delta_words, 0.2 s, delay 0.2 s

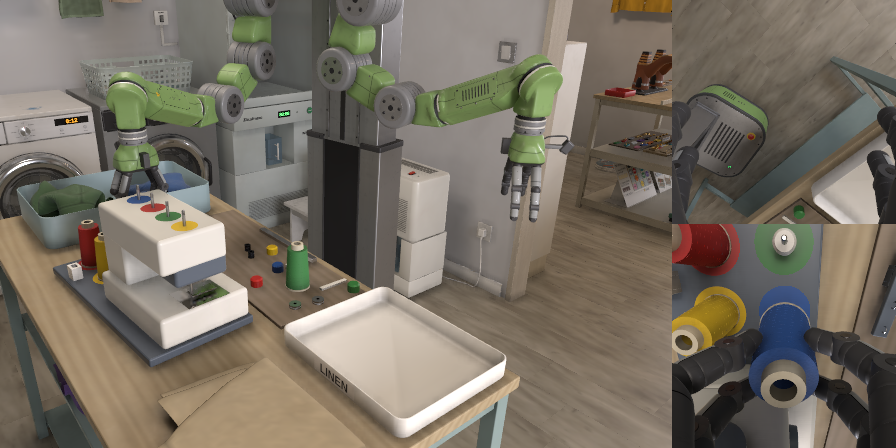R -435 482 1222, 0 100 0, 72 0 70, 27, tips 19 -22 146, 18 22 146, -18 21 145, -18 -21 146. L 389 424 1129, 0 100 0, -14 0 -99, 126, tips 18 74 147, 18 -74 147, -18 -74 147, -18 74 147. Base. Camera 1422, 1 39 92, 100 -1 0

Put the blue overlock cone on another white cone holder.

R right 1 down 29 away 1 close 15t500511496i500484494m500486495r500515495 L right 0 B500500500
